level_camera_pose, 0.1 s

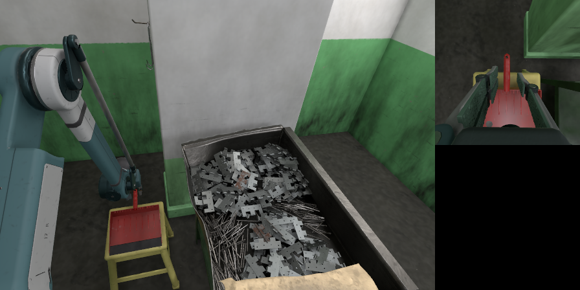R -380 1033 863, -8 93 35, 97 0 22, 51. Camera 1561, 3 63 78, 100 -6 0
R405758466492593535597500522051

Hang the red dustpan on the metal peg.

R405766465492594533597500523044
